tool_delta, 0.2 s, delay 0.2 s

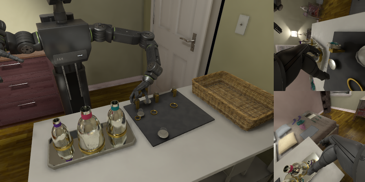R -474 297 606, 77 61 -20, -50 37 -79, 81, tips 13 -10 103, 18 89 104, 3 90 105, -11 90 102, -24 88 86. L 17 588 788, 9 81 -58, 99 0 16, 68, tips 12 1 104, 20 -79 105, 6 -79 105, -8 -34 55, -18 -33 50. Base. Camera 673, 0 55 84, 100 0 0

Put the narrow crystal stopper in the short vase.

R500500500500500500500 L500498511500500500492t500494500i500506500m500506500r500500500l500500499 B500500500
